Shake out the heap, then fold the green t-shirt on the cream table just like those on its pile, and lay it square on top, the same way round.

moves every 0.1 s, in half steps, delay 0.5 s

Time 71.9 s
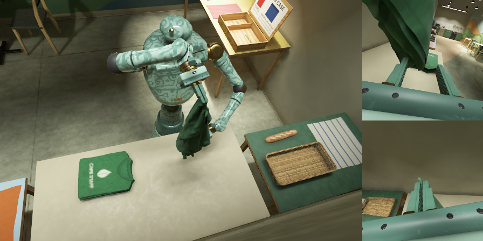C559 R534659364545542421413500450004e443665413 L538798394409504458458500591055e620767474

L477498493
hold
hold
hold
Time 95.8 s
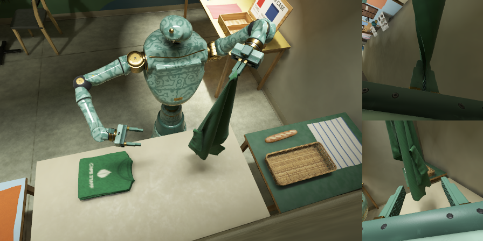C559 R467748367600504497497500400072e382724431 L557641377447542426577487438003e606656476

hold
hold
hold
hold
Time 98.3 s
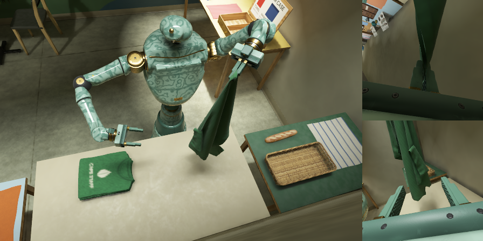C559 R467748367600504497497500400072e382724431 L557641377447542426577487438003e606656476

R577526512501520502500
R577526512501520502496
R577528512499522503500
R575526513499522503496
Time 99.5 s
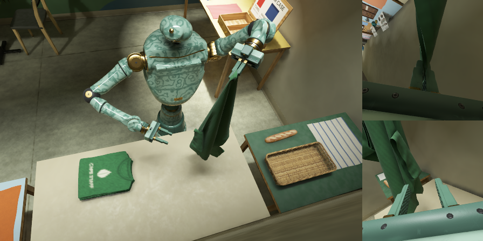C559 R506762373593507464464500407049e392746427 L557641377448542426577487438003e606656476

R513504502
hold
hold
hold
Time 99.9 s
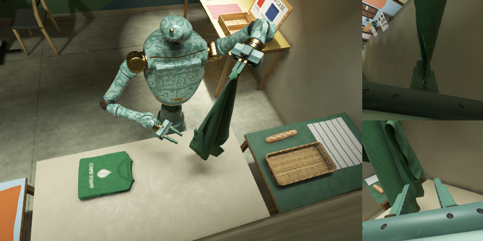C559 R520766375587508451451500413046e407771434 L557641377447542426577487438003e606655476

hold
hold
hold
hold
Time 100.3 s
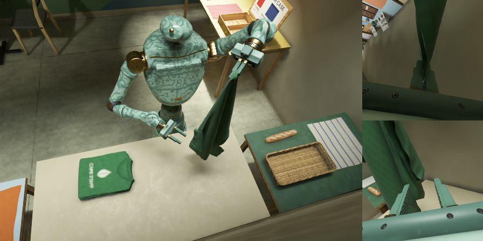C559 R523768375585508447447500415046e412777436 L557641377447542426577487438003e606656476

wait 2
R506500499
R515500493
R528500485
R542502480
R548502476
R548500476
R547500477
R542502477
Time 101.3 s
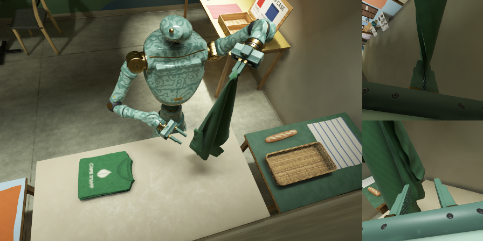C559 R525768375585508447447500415046e414777435 L557641378448542426577487438003e606656476

R532502483
R522498489
R509498495e506494487
hold
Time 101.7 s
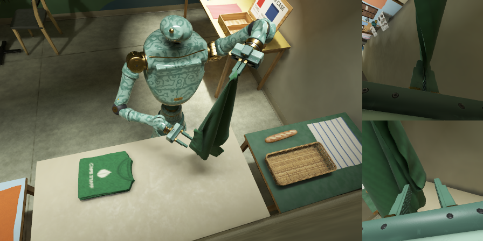C559 R534768370585508447447500415046e423779430 L557641377448542426577487438003e606655476

R498500501
hold
hold
hold
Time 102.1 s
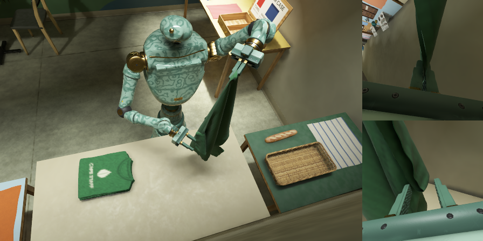C559 R542768366585508447447500415046e431779426 L557641377448542426577487438003e606656476

hold
hold
hold
hold
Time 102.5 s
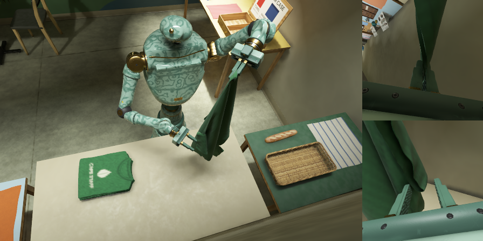C559 R542768365585509447447500415046e431778425 L557641377447542426577487438003e606656476

hold
hold
hold
hold
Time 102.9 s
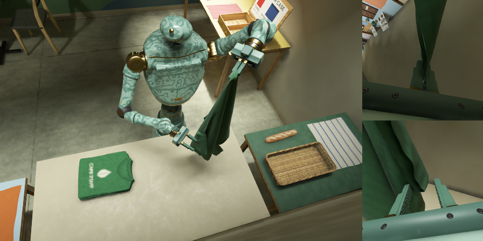C559 R542768366585509447447500415046e431778425 L557641377447542426577487438003e606656476

hold
hold
hold
hold
hold
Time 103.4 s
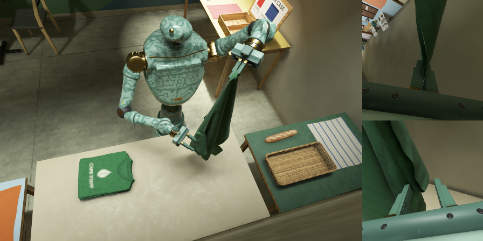C559 R542768366585509447447500415046e431778425 L557641377447542426577487438003e606656476

hold
hold
hold
hold
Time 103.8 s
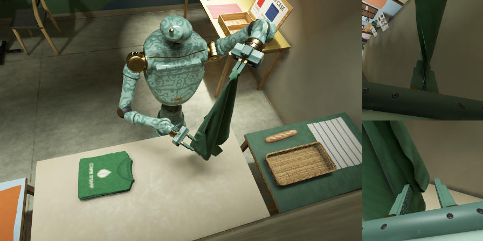C559 R542768366585509447447500415046e431778425 L557641377447542426577487438003e606656476

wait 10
R500500493
R500500484
R503500482
R510500485
R516500488
R518498491
R511498496
hold
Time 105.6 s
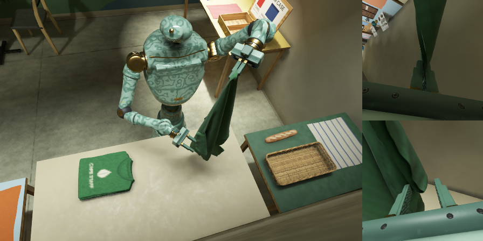C559 R542768363585508447447500415046e431777424 L557641377448542426577487438003e606656476

hold
hold
hold
hold
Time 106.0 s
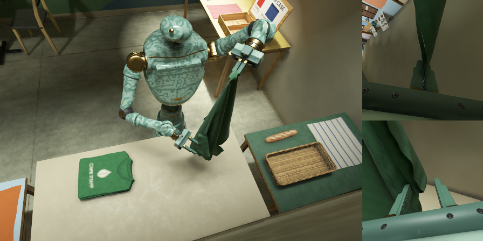C559 R545768361585508448447500415046e434776422 L557641377448542426577487438003e606656476

hold
hold
hold
hold
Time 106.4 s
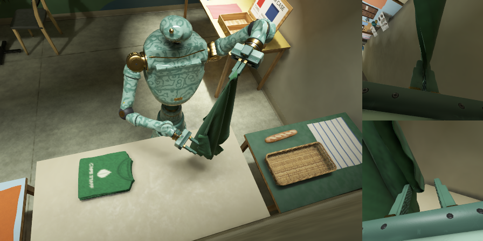C559 R545768361585509447447500415046e434776421 L557641377447542426577487438003e606656476

hold
hold
hold
hold
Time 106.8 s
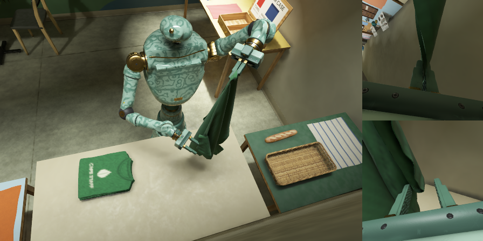C559 R546768361585509447447500415046e434776421 L557641377447542426577487438003e606656476

hold
hold
hold
hold
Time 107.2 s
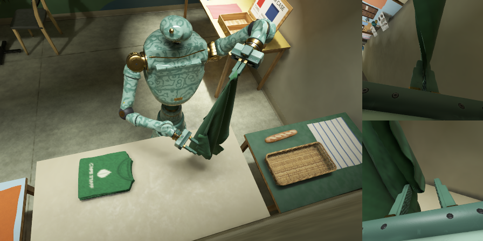C559 R545768361585509447447500415046e434776421 L557641377447542426577487438003e606656476

hold
hold
hold
hold
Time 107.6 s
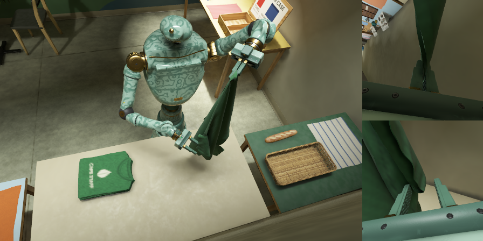C559 R545768361585509447447500415046e434776421 L557641377447542426577487438003e606656476

hold
R496500505
R489502509500500500503
R481504516
R477508521
R480514521
R486518520
R493524516
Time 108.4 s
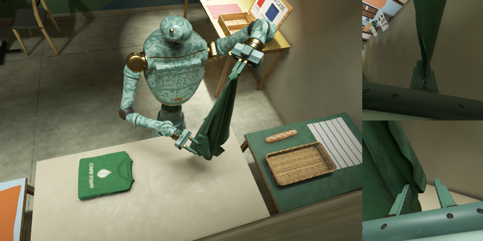C559 R545768361585509447447500415046e434776422 L557641377447542426577487438003e606656476

R497528511
R500524507
R500518504
R499508503
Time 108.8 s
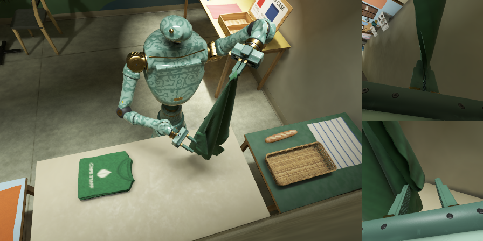C559 R542770364585509447447500415049e430778425 L557641377447542426577487438003e606656476

hold
hold
hold
hold
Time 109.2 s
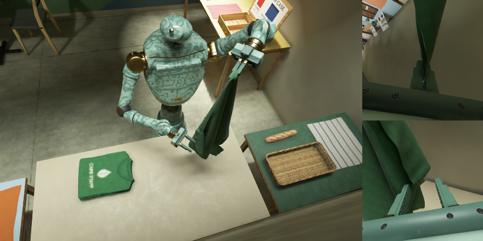C559 R540776367585509447447500415049e429780429 L557641377447542426577488438003e606656476

hold
hold
hold
hold
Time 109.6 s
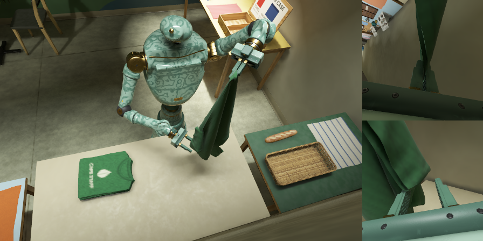C559 R540777367585508447447500415049e429781429 L557641377447542426577487438003e606656476

hold
hold
hold
hold
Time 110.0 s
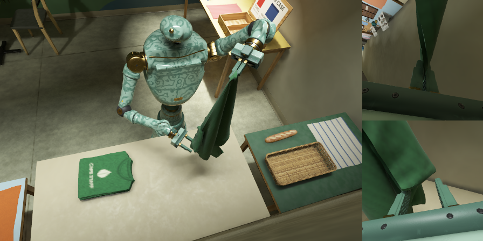C559 R540777367585509447447500415049e429780429 L557641377447542426577487438003e606656476

hold
hold
hold
hold
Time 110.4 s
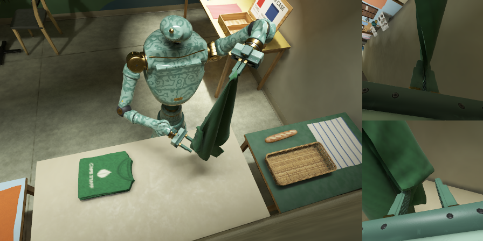C559 R540777367585509447447500415049e429780429 L557641377447542426577487438003e606656476

hold
hold
hold
hold
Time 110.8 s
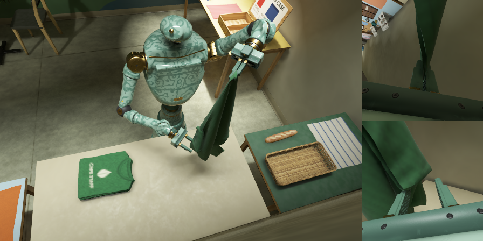C559 R540777367585509447447500415049e429780429 L557641377447542426577487438003e606656476

hold
hold
hold
hold
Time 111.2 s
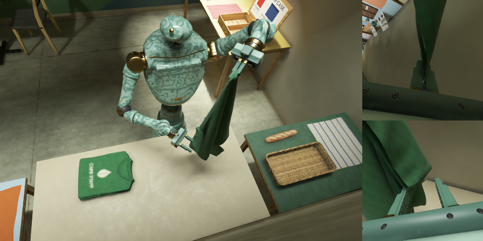C559 R540777367585509447447500415049e429780429 L557641377447542426577487438003e606656476

hold
hold
hold
hold
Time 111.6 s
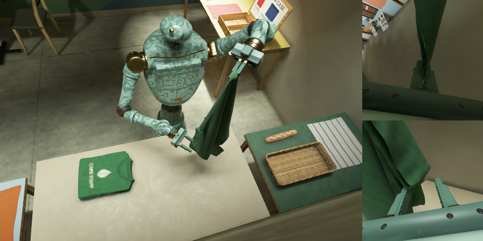C559 R540777367585509447447500415049e429780429 L557641377447542426577487438003e606656476

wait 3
R501500502498500501503
R503500505498500501506
R506500510
R508498514
R507490512
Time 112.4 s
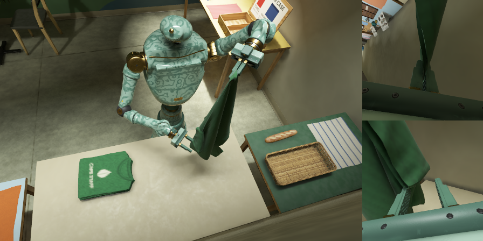C559 R540777367585509447447500415049e429780429 L557641377447542426577487438003e606656476

R505482504
R504476500e506496494
R503476498e506496494
R503478498
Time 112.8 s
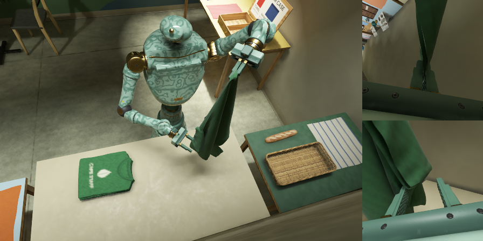C559 R541777368585509447447499415055e430781430 L557641377447542426577487438003e606656476

R504482500
R503486501
R500490500
R500494500
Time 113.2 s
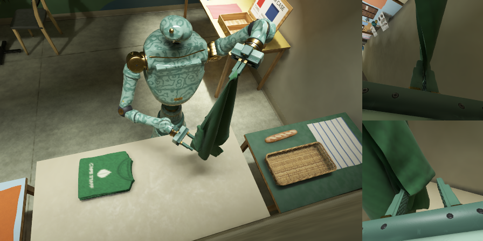C559 R542773369585509447447500415055e431781430 L557641377447542426577487438003e606656476

hold
hold
hold
hold
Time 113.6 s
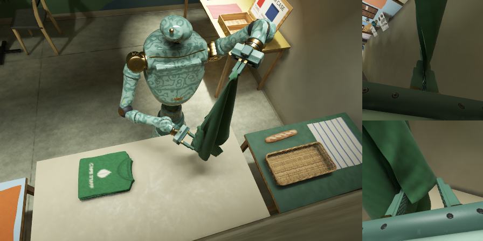C559 R543770369585509447447500415055e431780428 L557641377447542426577487438003e606656476

hold
hold
hold
hold
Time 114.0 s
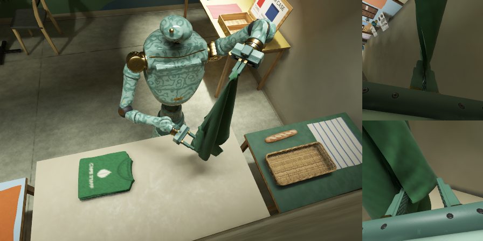C559 R543769369585509447447500415055e431780428 L557641377447542426577487438003e606656476

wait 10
R500500500500500500481
hold
hold
R499498503
R499498503500500500490
R498498501500500500490
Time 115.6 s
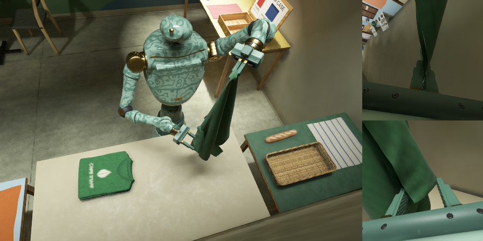C559 R543770369585509447447500415053e431780428 L557641377447542426577487438003e606656476

R500500500500500500492
hold
hold
R498498501500500500491
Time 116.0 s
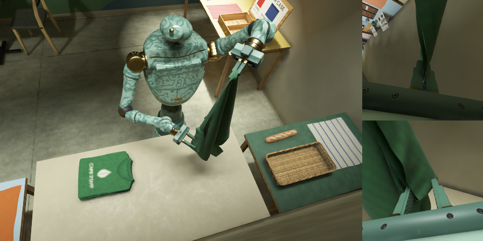C559 R543770369585509447447500415026e432780428 L557641377447542426577487438003e606656476

R498498501500500500491
R498498501500500500495
hold
hold
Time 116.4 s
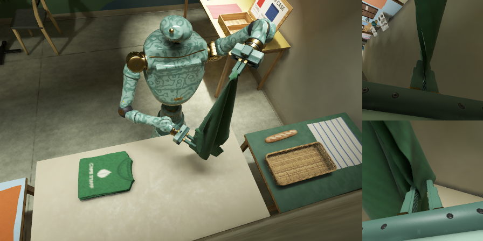C559 R543770369585509447447500415018e432780428 L557641377447542426577487438003e606656476

hold
hold
hold
hold
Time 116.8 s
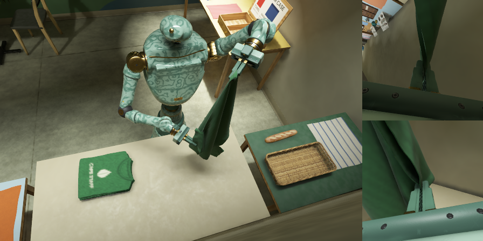C559 R543770369585509447447500415003e431780428 L557641377447542426577487438003e606656476

R501500502
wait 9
R492490498499500503500 L504502502
R483480494499502505500 L510506505
R467462487497504511500 L520514509
R452446482493504516500 L529520513
R440432478492504521500e449442458 L537528515
R436424475493506523500 L541532518500498500500
R434418476491508524500 L544534518
R438416479491506524500 L544534518
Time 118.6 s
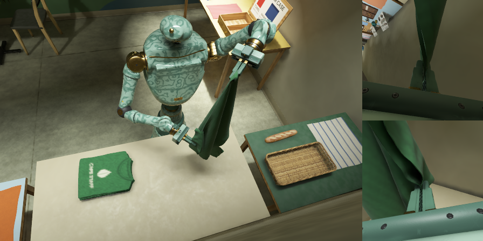C559 R542768368584510447447499415003e430779426 L557642378447542426577487438003e607656477

R444416480491506524500 L543536516
R448416482491506524500 L543536516
R453418484491506524500 L543536516
R460416487491506524500e492430472 L541536518
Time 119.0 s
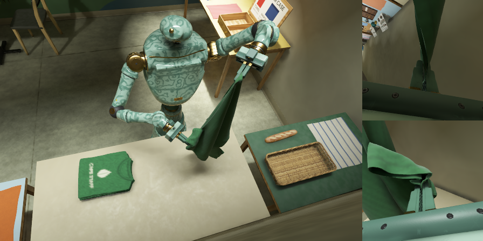C559 R531757365581517444445488417003e420768418 L564647380448542426577487438003e614659481

R467414492490504527500e501430471 L541536518
R474416495490500529500e507426473 L540536516500500500500
R476416496489498532500e509422476 L540538516e532538518
R476416496490496534500e508422479 L540538516498500501500
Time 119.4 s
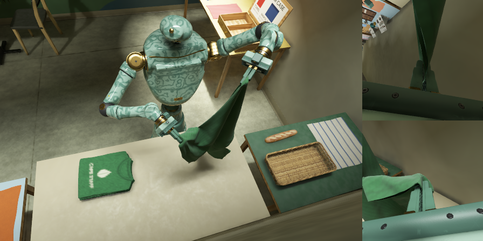C559 R517738360573528438445471422003e412750411 L574656384448542425578487439003e622665486

R477416497490494534500e515424482 L540538516
R477414500489494532500 L540540516
R478412502489496532500 L538538517
R479414501489496532500 L538540517498500501500
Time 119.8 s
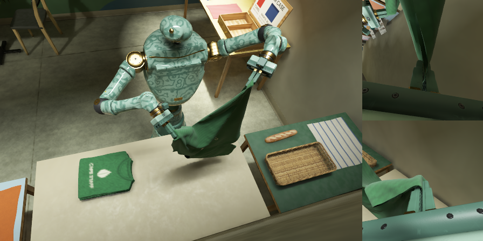C559 R510721358565537434450455426003e411735405 L583663387448542425578487439003e628671491

R482414501489494532500 L537540515
R482412501487494533500 L539542514499498503500
R483412503487496533500 L539542514
R484414505489496532500 L537540515498500501500
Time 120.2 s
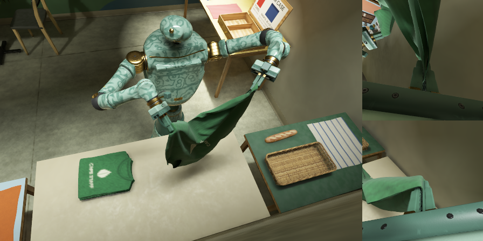C559 R505703357557547432466439429003e414719401 L591672390448540425578487439003e634680495

R487420505490496529500 L533536515
R491432505491496524500 L529532513
R493452504492498519500 L521524508
R495470503496500512500e522482501 L512514504
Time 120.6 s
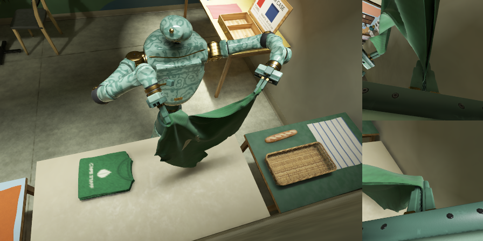C559 R501685357547553430485426434003e419703400 L599681393448539424578487439003e639688500

R497486502 L504504502500500500500
R497496499498500501500
R500498500
hold
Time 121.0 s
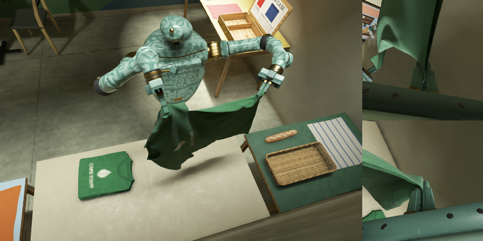C559 R499669358538557427504421439003e426689402 L606689396447538424578487439003e641695504

hold
hold
L500500500
hold
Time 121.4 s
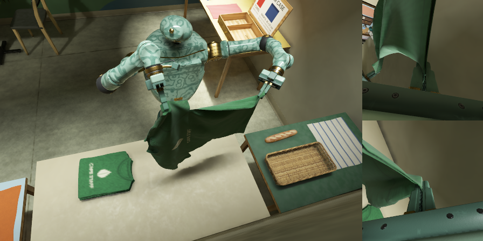C559 R498665359535558426508420441003e428686402 L608691396447538424578487439003e642697505

hold
hold
hold
hold
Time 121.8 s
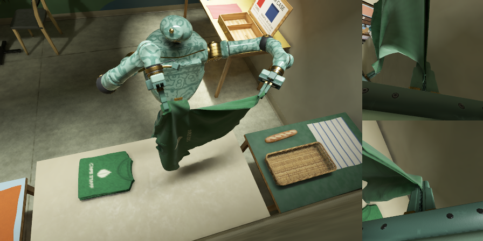C559 R498665359535557426508419441003e429686402 L608691396447538424578487439003e642697505

hold
hold
hold
hold
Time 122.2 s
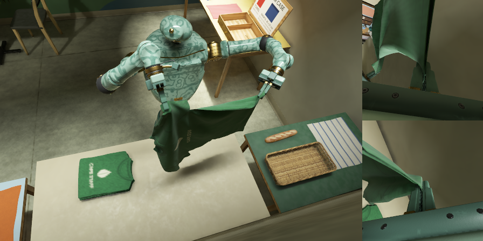C559 R498665359535557426508419441003e429686402 L608691396447538424578487439003e642697505

hold
hold
hold
hold
